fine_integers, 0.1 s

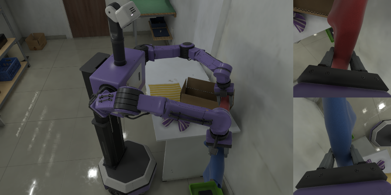R 625 -240 358, 21 2 -98, -97 -8 -21, 50. L 631 111 338, 31 -1 -95, 95 -3 31, 50. Base. Camera 504 -770 1102, -27 68 -68, 93 36 -1
62458,-24035,35802,-21850,20213,-2110,4967,63117,11059,33850,20878,20149,3149,4977,0,0,0

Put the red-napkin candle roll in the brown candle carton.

62388,-23961,35938,-21860,20217,-2125,3967,63049,11128,33965,20872,20122,3150,3971,0,0,163
